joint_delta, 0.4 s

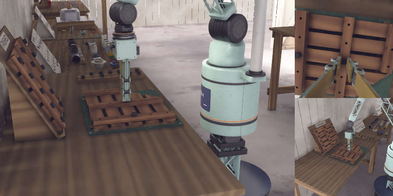R joints -22 31 127 0 22 22, 580 221 72, 0 0 -100, -1 -100 0, 20. Torso joints 65. Base. Camera 857 1799 613, -22 -92 -33, -97 23 -1

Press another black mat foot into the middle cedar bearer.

R500513503499484501480 B500500500
